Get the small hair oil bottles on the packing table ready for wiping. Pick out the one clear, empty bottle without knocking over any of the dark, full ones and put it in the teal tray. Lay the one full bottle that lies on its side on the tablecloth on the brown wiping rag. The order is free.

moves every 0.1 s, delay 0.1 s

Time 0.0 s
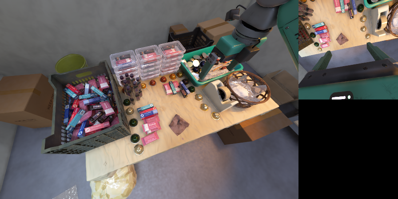C562 R559572315500600500594500533110e586550241

hold
B505500497
B519500489
B534500480
B544500474
B545501474
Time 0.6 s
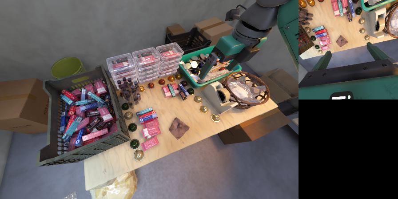C562 R559572315500600500594500533110e587550239

B536502479
B519501489
hold
hold
hold
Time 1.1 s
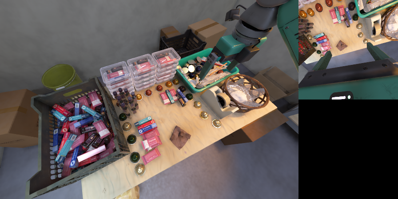C562 R559572315500600500594500533110e586550241

hold
hold
hold
R500513501501499500460e504499495
R501527503502498501460e509497487
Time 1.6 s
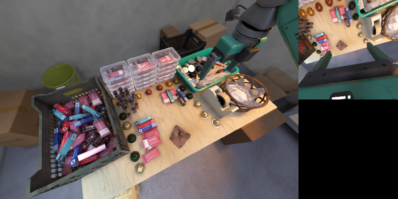C562 R559574315500600501594500533102e587550240

R501542503503497502460e512497483
R502550504503496502460e511504485
R501556505504496502476e509518488
R501557505504496502500e508530491
R501558505504496502500e505534492
